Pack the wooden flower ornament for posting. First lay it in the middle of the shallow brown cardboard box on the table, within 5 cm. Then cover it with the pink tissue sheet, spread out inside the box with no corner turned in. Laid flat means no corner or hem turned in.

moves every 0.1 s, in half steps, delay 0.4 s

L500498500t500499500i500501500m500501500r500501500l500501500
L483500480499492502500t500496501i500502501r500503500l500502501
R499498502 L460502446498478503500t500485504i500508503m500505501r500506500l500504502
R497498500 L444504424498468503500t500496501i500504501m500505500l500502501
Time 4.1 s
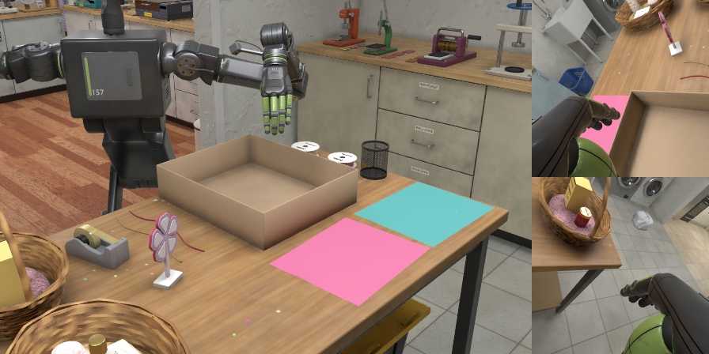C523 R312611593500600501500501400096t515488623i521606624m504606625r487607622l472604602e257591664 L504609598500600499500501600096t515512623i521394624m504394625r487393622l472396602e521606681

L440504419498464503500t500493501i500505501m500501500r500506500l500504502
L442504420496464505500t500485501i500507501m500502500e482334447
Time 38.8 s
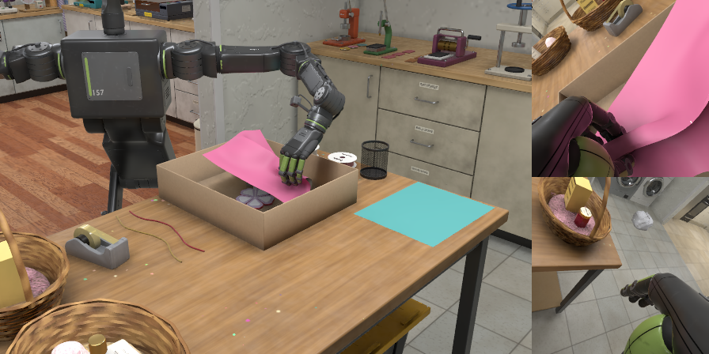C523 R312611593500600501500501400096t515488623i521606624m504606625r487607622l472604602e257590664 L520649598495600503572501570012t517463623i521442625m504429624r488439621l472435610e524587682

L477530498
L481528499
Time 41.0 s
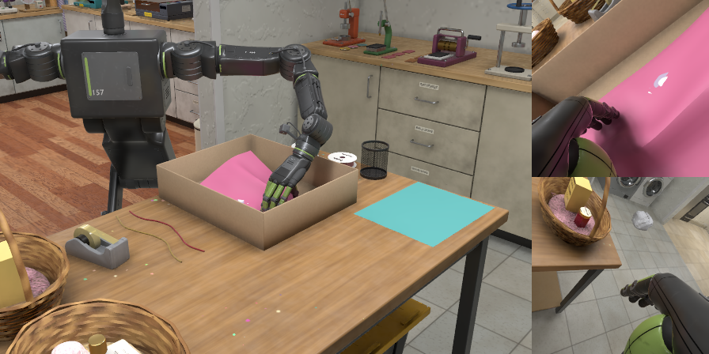C523 R311611593500600501500501400096t515488623i521606624m504606625r487607622l472604602e257590664 L512666597495600502571502570096t516514623i521394624m504392625r487393622l472397603e523589678

hold
L500478500
L500452500m500500501
L501426498t499500500m500501500
L500416500t500501500
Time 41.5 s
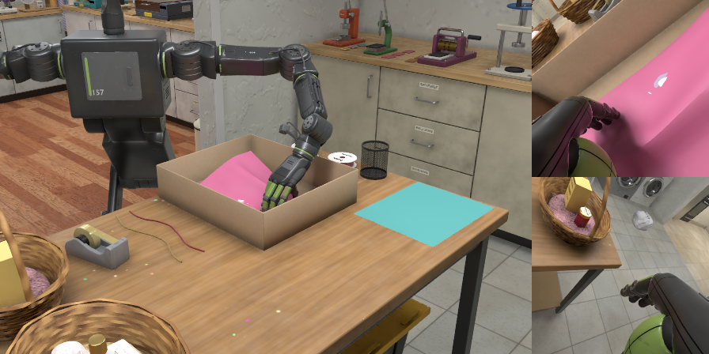C523 R311611593500600501500501400096t515488623i521606624m504606625r487607622l472604602e257590664 L512666597495600502572502570096t515513623i521394624m504393625r487393622l472397603e523589678

L502408501
L500404500
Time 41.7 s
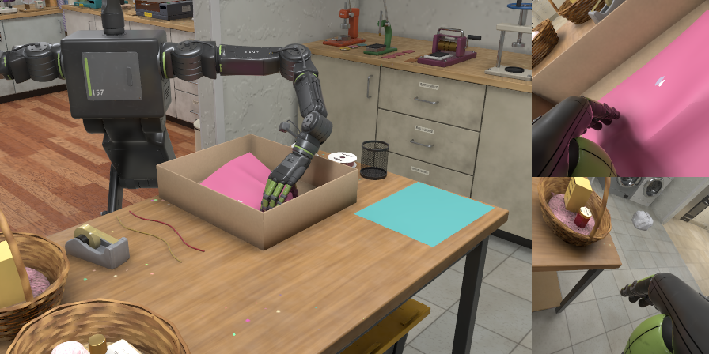C523 R312611593500600501500501400096t515488623i521606624m504606625r487607622l472604602e257590664 L512663597495600502572502570096t515511623i521394624m503392626r487393622l472397603e523589678

L506404499
L514408498
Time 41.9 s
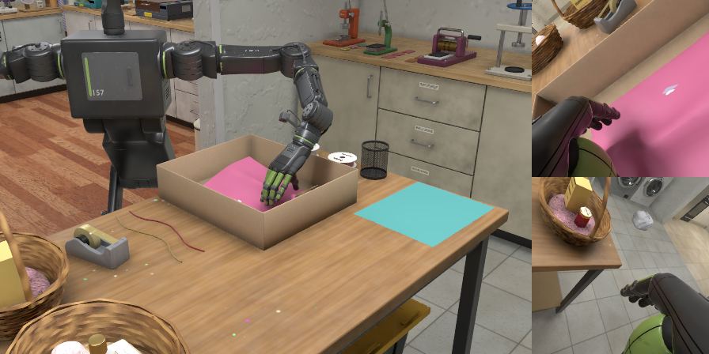C523 R312611593500600501500501400096t515488623i521606624m504606625r487607622l472604602e257590664 L512655597496600502572501570096t514511623i521394624m504393626r487393622l472397603e524588680

L525414496
L536418492
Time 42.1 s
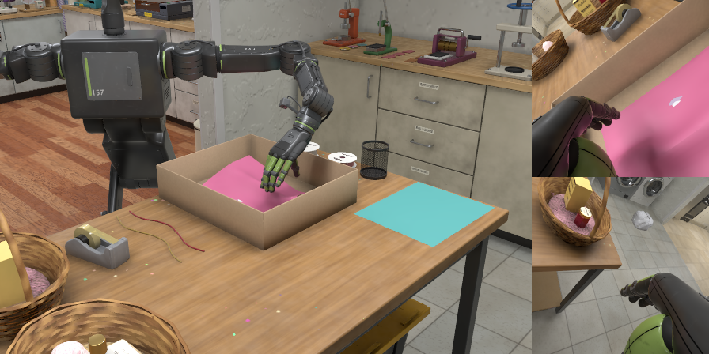C523 R312611593500600501500501400096t515488623i521606624m504606625r487607622l472604602e257590664 L512645597496600502572502570096t515512623i521394624m504393626r487393622l472397603e524587682

L550426489501500498500
L561430488
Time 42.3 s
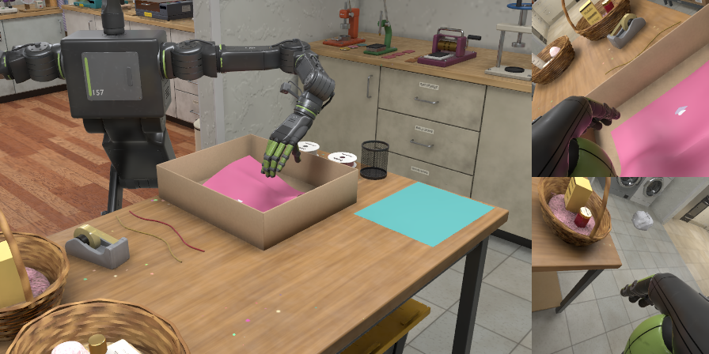C523 R312611593500600501500501400096t515488623i521606624m504606625r487607622l472604602e257590664 L513635597495600502572502570096t515512623i522394624m504393626r487393622l472397603e524586683

L569434486
L567440487
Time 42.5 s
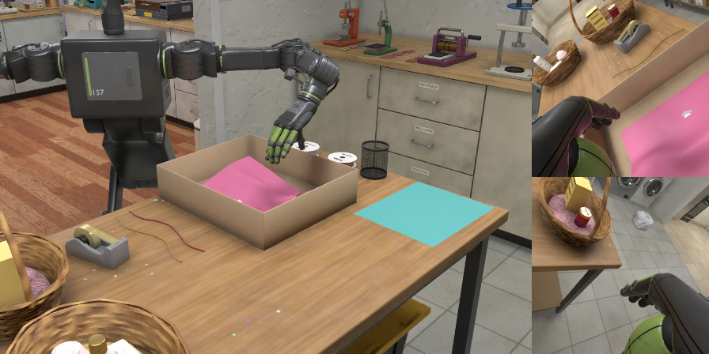C523 R312611593500600501500501400096t515488623i521606624m504606625r487607622l472604602e257590664 L515628597495600502572502570096t515512623i522394624m504393626r487393622l472397603e524586682

L540462492
hold
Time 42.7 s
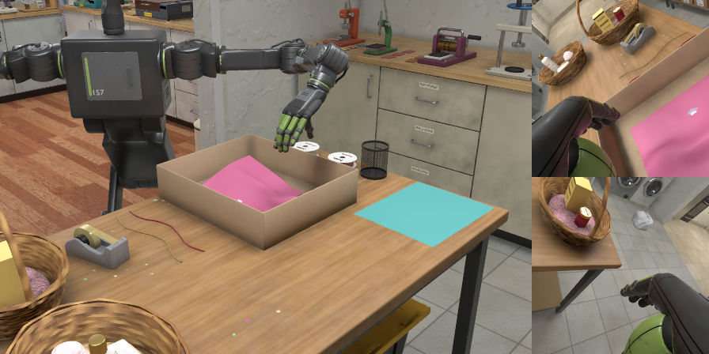C523 R312611593500600501500501400096t515488623i521606624m504606625r487607622l472604602e257590664 L521620596495600503572502570096t515512623i521394624m504393626r487393622l472397603e524586679

hold
L499498502
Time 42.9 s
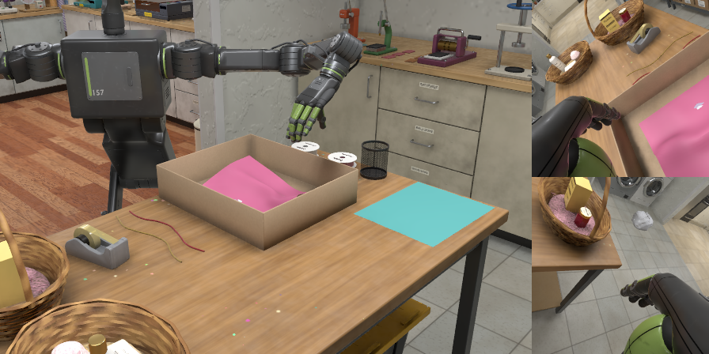C523 R312611593500600501500501400096t515488623i521606624m504606625r487607622l472604602e257590664 L530612594495600503571502570096t515512623i521394624m504393626r487393622l472397603e523587672

hold
hold
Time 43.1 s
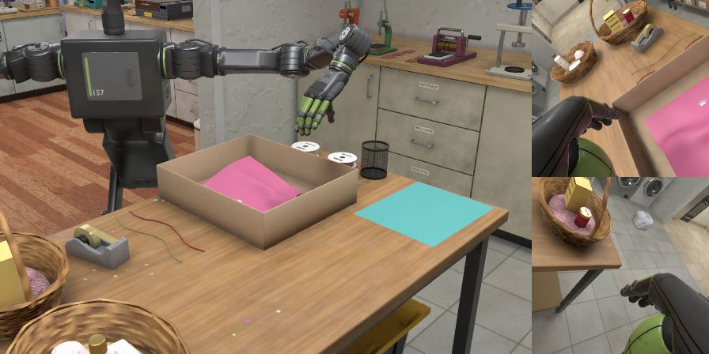C523 R312611593500600501500501400096t515488623i521606624m504606625r487607622l472604602e257590664 L534609594495600503571502570096t515512623i521394624m504393626r487393622l472397603e522586667

L497498500
hold
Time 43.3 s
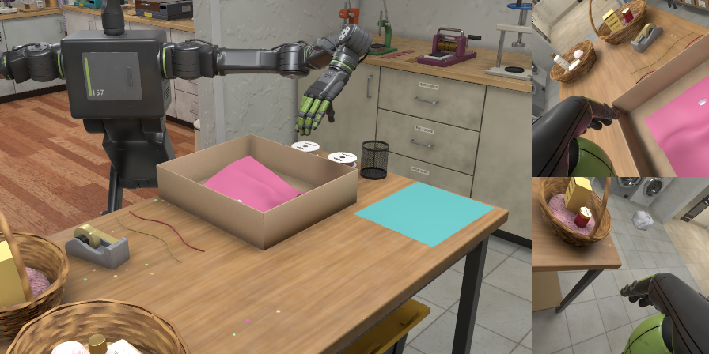C523 R312611593500600501500501400096t515488623i521606624m504606625r487607622l472604602e257590664 L534609594495600503572501570096t515512623i521394624m504393626r487393622l472397603e522586667

hold
hold
hold
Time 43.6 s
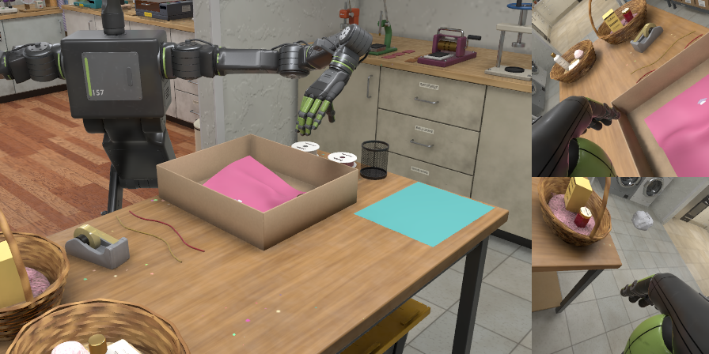C523 R312611593500600501500501400096t515488623i521606624m504606625r487607622l472604602e257590664 L534609594495600503572501570096t515512623i521394624m504393626r487393622l472397603e522586666

hold
hold
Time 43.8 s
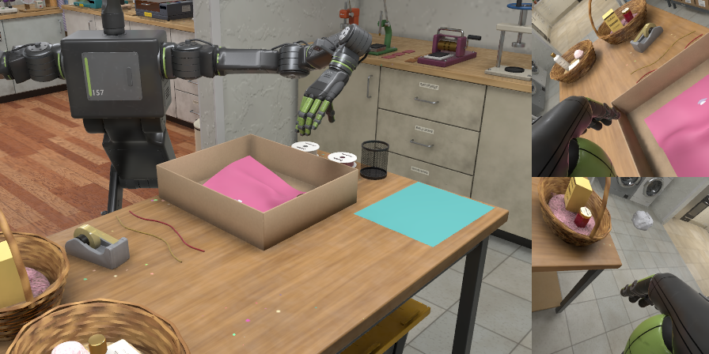C523 R312611593500600501500501400096t515488623i521606624m504606625r487607622l472604602e257590664 L534609594495600503572501570096t515512623i521394624m504393626r487393622l472397603e522586667

hold
hold
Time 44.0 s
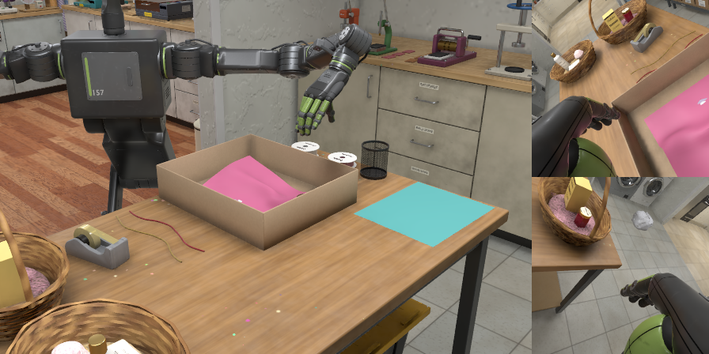C523 R312611593500600501500501400096t515488623i521606624m504606625r487607622l472604602e257590664 L534609594495600503572501570096t515512623i521394624m504393626r487393622l472397603e522586667

hold
hold
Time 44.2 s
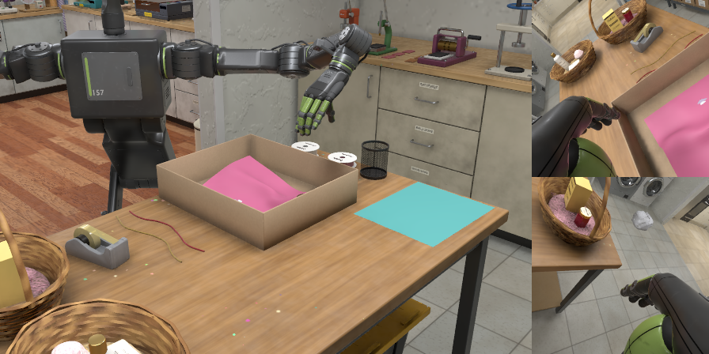C523 R312611593500600501500501400096t515488623i521606624m504606625r487607622l472604602e257590664 L534609594495600503572501570096t515512623i521394624m504393626r487393622l472397603e522586667

hold
hold
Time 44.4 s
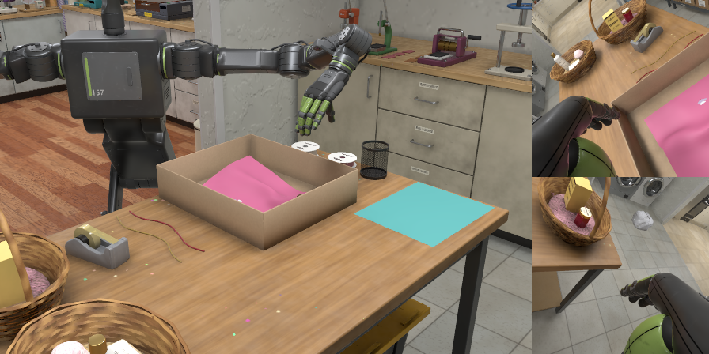C523 R312611593500600501500501400096t515488623i521606624m504606625r487607622l472604602e257590664 L534609594495600503572501570096t515512623i521394624m504393626r487393622l472397603e522586667

done
